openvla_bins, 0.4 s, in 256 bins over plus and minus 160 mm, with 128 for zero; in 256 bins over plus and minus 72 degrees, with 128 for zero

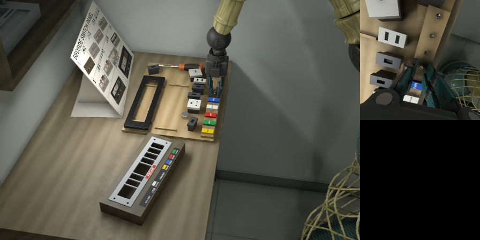R 135 -114 1732, -1 76 65, 98 12 -13, 22. Base. Camera 1868, 0 -76 -65

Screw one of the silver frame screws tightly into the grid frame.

127 130 128 127 127 128 49 128 128 128
